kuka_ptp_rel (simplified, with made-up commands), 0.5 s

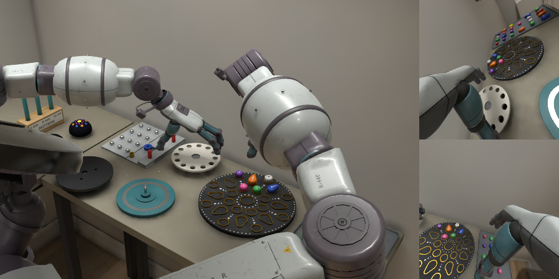R joints 145 28 -88 99 73 -86 72, 790 27 279, 0 0 -100, 100 0 0, 119, tips 21 -14 152, 30 130 154, 6 130 155. L joints -42 109 76 102 97 -47 -16, 774 370 74, 10 5 -99, -72 69 -3, 119, tips 23 32 142, 30 -147 141, 6 -148 141. Torso joints 282. Camera 20 -719 962, 51 67 -54, 80 -60 2

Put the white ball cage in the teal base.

L: PTP_REL {A1 -0.15, A2 2.76, A3 -0.12, A4 -5.01, A5 2.75, A6 0.00, A7 -3.20}
L: SET_thumb({thumb_x 0.5, thumb_y 0.6, thumb_z -1.8})
L: SET_index({index_x 0.0, index_y -0.9, index_z -1.0})
L: SET_middle({middle_x 0.0, middle_y -2.1, middle_z -1.3})
